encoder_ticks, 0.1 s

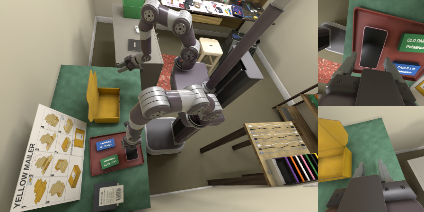R joints 21 37 38 114 -17 -60 -4, 466 -280 141, 77 -2 -64, -2 -100 1, 40. L joints 10 51 18 107 -1 3 89, 394 247 57, 0 0 -100, 99 15 0, 82. Torso joints 781. Base. Camera 439 466 946, -24 -46 -85, -97 12 21
2282,2473,2484,3346,1853,1367,2000,40,2161,2630,2249,3270,2042,2087,3061,82,781,0,0,2048

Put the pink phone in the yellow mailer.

2281,2473,2484,3345,1854,1367,2000,40,2167,2667,2254,3239,2038,2077,3056,85,781,0,0,2048
